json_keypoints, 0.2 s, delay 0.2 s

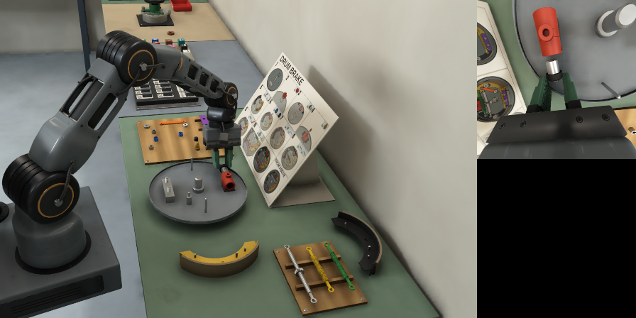R 530 130 54, -7 -29 -95, -98 19 1, 23. Base. Camera 35 -845 807, 40 72 -56, 89 -45 7
{"arm": {"points": [538.2, 164.7, 168.9, 551.5, 125.6, 54.2, 509.1, 133.8, 54.7]}, "base": [0.0, 0.0, 0.000]}

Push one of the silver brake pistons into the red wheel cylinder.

{"arm": {"points": [532.7, 154.3, 166.1, 541.2, 116.5, 51.5, 510.1, 122.5, 51.5]}, "base": [0.1, 0.0, 0.000]}
